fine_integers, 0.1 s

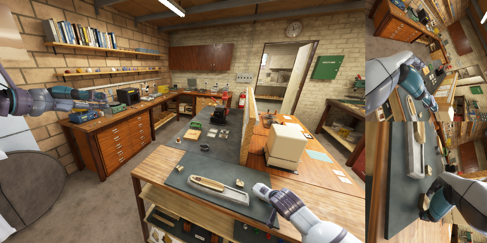R 662 -372 40, 31 -52 -80, 87 50 1, 32, tips 21 22 153, 22 94 155, 9 55 92. L 532 336 592, 55 -82 -14, -75 -57 35, 119, tips 21 14 152, 30 -130 154, 6 -130 154. Camera 127 11 699, 91 11 -39, 12 -99 0
66192,-37232,4008,12763,21980,-4208,3229,2117,2180,15310,2156,9448,15454,864,5452,9249,53211,33573,59175,18170,-5752,12961,11900,2138,1352,15194,2994,-12957,15361,578,-13009,15449

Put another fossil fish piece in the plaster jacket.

66211,-37211,3772,12750,21980,-4194,2618,2125,2542,15311,2156,8946,15454,862,5465,9345,53211,33570,59176,18165,-5756,12958,11900,2133,1349,15194,2994,-12955,15362,579,-13005,15449
